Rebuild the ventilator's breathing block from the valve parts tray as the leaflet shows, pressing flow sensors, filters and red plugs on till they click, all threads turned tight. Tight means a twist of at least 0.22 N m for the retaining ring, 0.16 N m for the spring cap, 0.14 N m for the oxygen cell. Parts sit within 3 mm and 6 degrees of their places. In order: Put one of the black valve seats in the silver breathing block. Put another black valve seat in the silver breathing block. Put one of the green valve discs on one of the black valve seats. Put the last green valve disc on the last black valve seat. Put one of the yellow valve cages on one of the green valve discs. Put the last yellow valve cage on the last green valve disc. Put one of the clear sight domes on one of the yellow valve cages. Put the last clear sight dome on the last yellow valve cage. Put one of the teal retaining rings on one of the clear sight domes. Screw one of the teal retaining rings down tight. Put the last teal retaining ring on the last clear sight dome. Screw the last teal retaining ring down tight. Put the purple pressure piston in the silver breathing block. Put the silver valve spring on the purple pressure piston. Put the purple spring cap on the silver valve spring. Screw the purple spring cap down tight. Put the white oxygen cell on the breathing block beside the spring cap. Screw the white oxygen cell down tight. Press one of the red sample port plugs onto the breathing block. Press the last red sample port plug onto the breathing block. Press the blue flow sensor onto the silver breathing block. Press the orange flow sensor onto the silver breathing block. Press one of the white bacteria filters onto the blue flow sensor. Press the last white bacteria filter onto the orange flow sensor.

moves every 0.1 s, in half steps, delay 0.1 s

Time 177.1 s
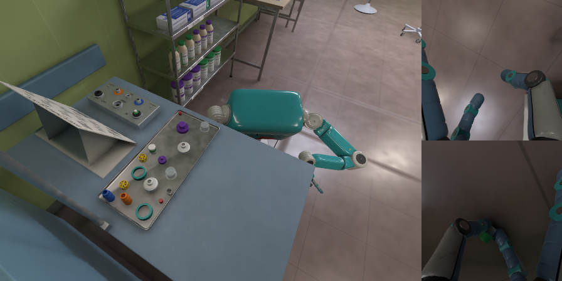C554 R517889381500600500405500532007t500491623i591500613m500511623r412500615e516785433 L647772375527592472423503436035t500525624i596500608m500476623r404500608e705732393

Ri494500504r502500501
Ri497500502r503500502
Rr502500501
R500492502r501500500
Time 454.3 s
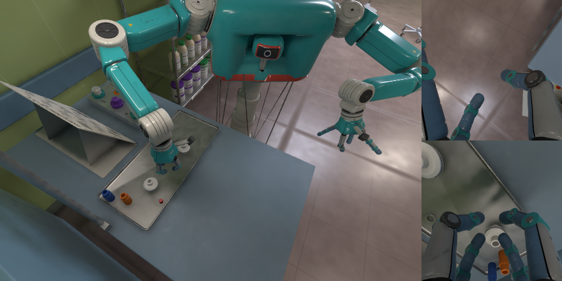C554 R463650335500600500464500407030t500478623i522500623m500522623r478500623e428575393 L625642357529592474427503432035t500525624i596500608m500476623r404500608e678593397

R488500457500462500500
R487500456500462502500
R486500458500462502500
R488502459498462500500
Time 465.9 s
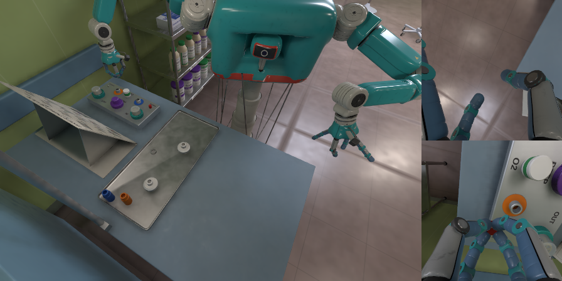C554 R382651464500600500410500456007t500490622i509500622m500511622r489500622e421543484 L616642350526592471421503438035t500525624i596500608m500476623r404500608e673593386

R428534493500510502500t499516490i476503483m496470477r530502477
R460542496t499516490i476503483m496470477r530502477
R486534499t499516489i476503483m496470476r530502476
Rt499516489i476503483m496470476r530502476
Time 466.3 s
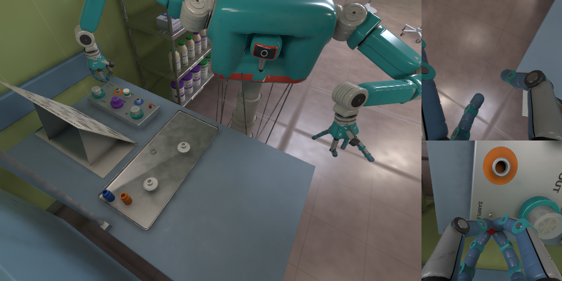C554 R369659462500600500408500461008t500490622i509500622m500511622r489500622e414551476 L616642350526592471421503438035t500525624i596500608m500476623r404500608e673593386

R500500502t499516489i476503483m496470476r530502476
Rt499516490i476503483m496471477r530502477
Rt499516490i476503483m496471477r530502477
R502500500t499516490i476503483m496471477r530502477
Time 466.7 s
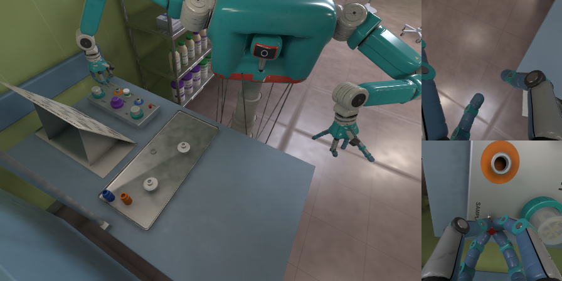C554 R369660462499600500408500461007t500490622i509500622m500511622r489500622e414551475 L616642350526592471421503438035t500525624i596500608m500476623r404500608e673593386

R506504501t499516489i476503483m496470476r530502476
R508506502t499516489i476503483m496470476r530502476
R506506501t499516489i476503483m496470476r530502476
R504506501t499516490i476503483m496471477r530502477
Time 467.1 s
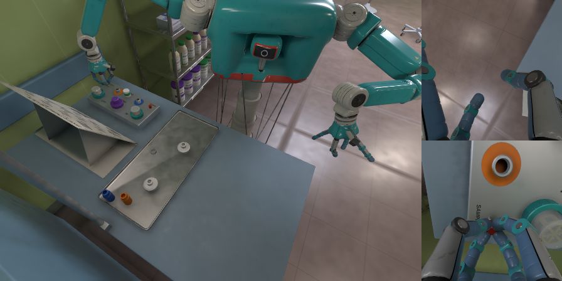C554 R370662462499600500408499461007t500490622i509500622m500511622r489500622e414551475 L616642350526592471421503438035t500525624i596500608m500476623r404500608e673593386

R502504502t499516490i476503483m496471477r530502477
R500504502t499516490i476503484m496471477r530502477
R500504500t499516489i476503483m496470476r530503476
R500504500t499516489i476503483m496470476r530503476
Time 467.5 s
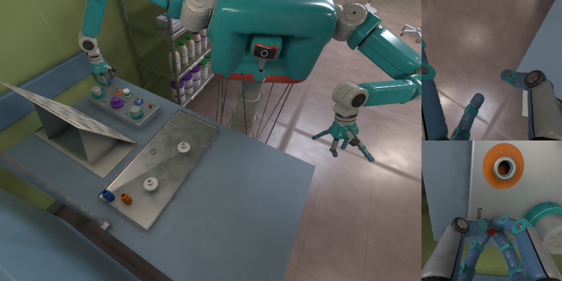C554 R370663463499600500408499461007t500490622i510500622m500511622r489500622e413552474 L616642350526592471421503438035t500525624i596500608m500476623r404500608e673593386

R500506500t499516490i476503484m496471477r530503477
R498506500t499516490i476503483m496471477r530503477
R500504502t499516490i476503484m496470477r530503477
R500504502t499516490i476503483m496470476r530503477
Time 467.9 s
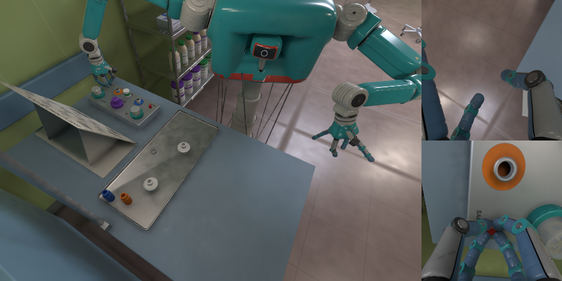C554 R371664463499600500408500461007t500490622i510500622m500511622r489500622e413553473 L617642350526592471421503438035t500525624i596500608m500476623r404500608e673593386

R498506502t499516490i476503484m496471478r530503477
R500508502t499516490i476503484m496471478r529503477
R498508502t499516489i476503483m496471476r530503476
R498510502t499516489i476503483m496471477r529503477
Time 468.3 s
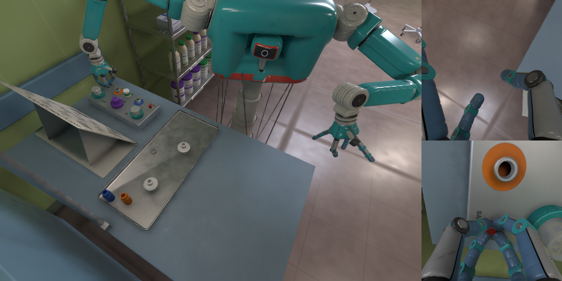C554 R371665463499600500408499461007t500490622i510500622m500511622r489500622e412553471 L617642350526592471421503438035t500525624i596500608m500476623r404500608e673593386

R498512502t499516490i476503484m496471478r529503478
R500514502t499517490i476503484m496472479r529502478
R498500500t500519487i472500478m500473481r527500480
hold
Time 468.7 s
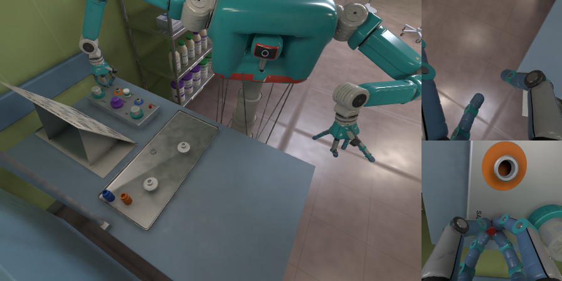C554 R370665463499600500408499461007t500489622i510500622m500510621r489500621e412553470 L617642350526592471421503438035t500525624i596500608m500476623r404500608e673593386

hold
hold
hold
hold
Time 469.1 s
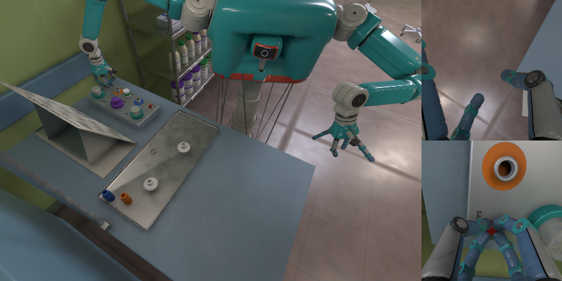C554 R370665463499600500408500461007t500490622i510500622m500510621r489500621e412553470 L617642350526592471421503438035t500525624i596500608m500476623r404500608e673593386

R500496500
R500492500
Ri472500479m500472479r528500479
hold
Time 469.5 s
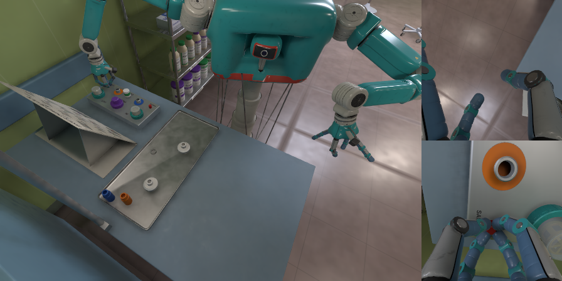C554 R370664463499600500408500461008t500490622i510500622m500511622r489500622e412552471 L616642350526592471421503438035t500525624i596500608m500476623r404500608e673593386

hold
R500492500t500510494i485500491m500485491r516500491
Rt500501500i499500500m500499500r501500500
Rt500499500i501500500m500501500r499500500
